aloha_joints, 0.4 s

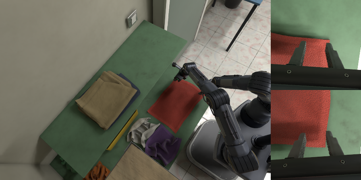R joints -55 53 -54 126 70 18 -53, 413 -140 834, 27 0 -96, 1 -100 0, 40. L joints -38 79 -13 49 -18 50 41, 620 -135 836, 30 -1 -95, -4 -100 0, 39. Torso joints 501. Base. Camera 410 489 2070, 31 -27 -91, -80 -59 -10
[-0.655, 1.372, -0.219, 0.849, -0.308, 0.877, 0.714, 0.36, -0.959, 0.919, -0.947, 2.194, 1.228, 0.313, -0.919, 0.36, 0.501, 0.000, 0.000, 0.000]

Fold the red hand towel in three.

[-0.650, 1.411, -0.221, 0.819, -0.306, 0.867, 0.723, 0.36, -0.924, 0.930, -0.863, 2.202, 1.318, 0.232, -0.941, 0.36, 0.501, 0.000, 0.000, 0.000]
